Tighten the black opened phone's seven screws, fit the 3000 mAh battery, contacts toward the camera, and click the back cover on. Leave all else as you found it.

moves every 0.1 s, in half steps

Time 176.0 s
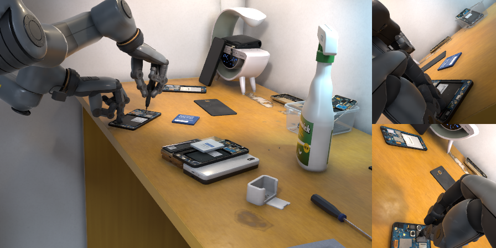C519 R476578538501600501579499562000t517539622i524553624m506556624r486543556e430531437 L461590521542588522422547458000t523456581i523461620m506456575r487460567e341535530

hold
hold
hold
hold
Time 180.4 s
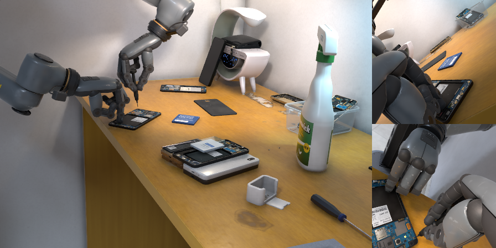C519 R468576543500600501403500477000t516538623i524553624m506555624r486543556e458499477 L461590522542588522422547458000t523456581i523461620m506456575r487460567e341535530

hold
R500502500498500500500
hold
hold
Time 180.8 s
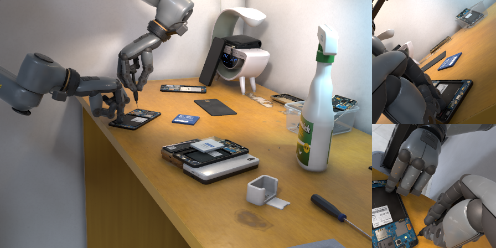C519 R468576543500600500403500477000t517538623i524553624m506555624r486543556e458499478 L461590522542588522422547458000t523456581i523461620m506456575r487460567e341535530

hold
hold
hold
hold
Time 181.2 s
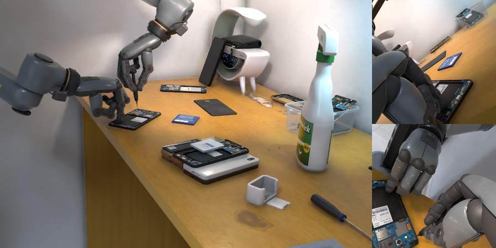C519 R468576543500600500403500477000t517538623i524553624m506555624r486543556e458499478 L461590522542588522422547458000t523456581i523461620m506456575r487460567e341535530

hold
hold
hold
hold
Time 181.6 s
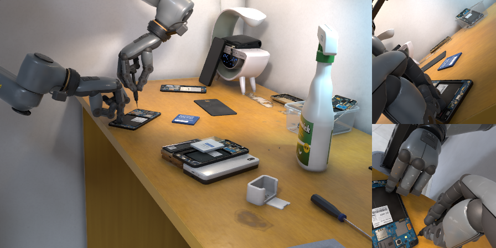C519 R468576543500600500403500477000t517538623i524553624m506555624r486543556e458499478 L461590521542588522422547458000t523456581i523461620m506456575r487460567e341535530

hold
hold
hold
hold
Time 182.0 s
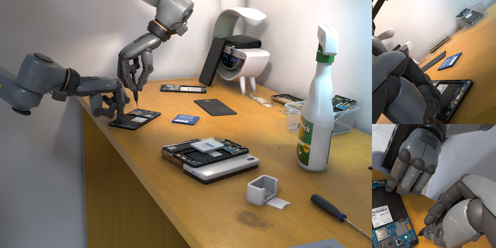C519 R468576543500600500403500477000t517538623i524553624m506555624r486543556e458499478 L461590521542588522422547458000t523456581i523461620m506456575r487460567e341535530

hold
hold
hold
hold
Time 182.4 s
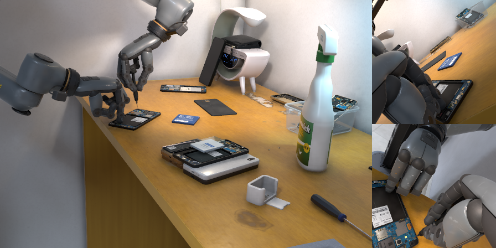C519 R468576543500600500403500477000t517538623i524553624m506555624r486543556e458499478 L461590521542588522422547458000t523456581i523461620m506456575r487460567e341535530

hold
hold
hold
Li500503498
